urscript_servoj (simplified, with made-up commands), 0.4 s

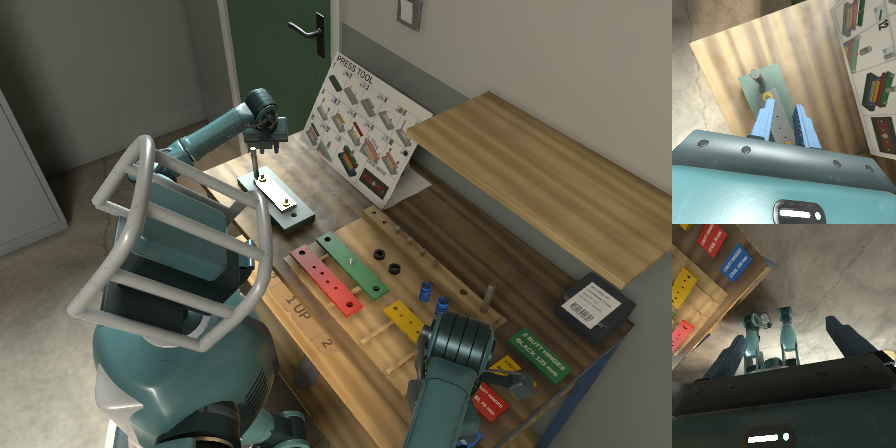R joints 140 43 -109 105 -51 98 -121, 375 -181 337, 0 0 -100, 0 -100 0, 110. L joints 111 121 -91 102 -119 97 -121, 181 707 164, 3 41 -91, 100 -9 -1, 27. Torso joints 337. Base. Camera 194 -481 1055, 10 70 -71, 99 -14 0
right: servoj([2.4499, 0.7482, -1.8993, 1.8363, -0.8949, 1.7037, -2.1158])
right: rq_move(0)
left: servoj([1.9366, 2.1201, -1.5902, 1.7809, -2.0830, 1.7007, -2.1068])
left: rq_move(192)
set_torso([0.337])
set_base([0.000, 0.000, 0.0000])

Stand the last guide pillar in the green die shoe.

left: servoj([1.9688, 2.0032, -1.6790, 1.9636, -2.0425, 1.7661, -1.8838])
set_base([0.000, 0.000, 0.0001])
